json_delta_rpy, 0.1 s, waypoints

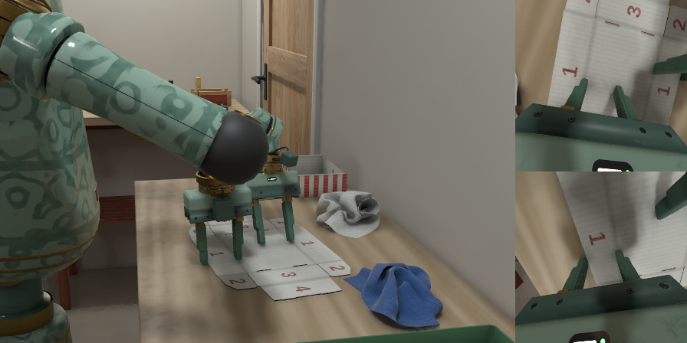R 355 -50 16, 5 0 -100, 100 8 5, 51. L 476 16 17, 3 -43 -90, -100 -7 0, 48. Base. Camera 144 -1097 443, 25 94 -25, 97 -26 1

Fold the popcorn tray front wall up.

{"right": {"position": {"x": 4.3, "y": -0.3, "z": -4.2}, "rotation": {"roll": 0.0, "pitch": 0.0, "yaw": 0.1}}, "left": {"position": {"x": -0.5, "y": -1.1, "z": -10.7}, "rotation": {"roll": 0.4, "pitch": -0.2, "yaw": 0.2}, "grip": 0.43}, "base": {"forward": 0.1, "left": 0.1, "turn_left": 0.0}}
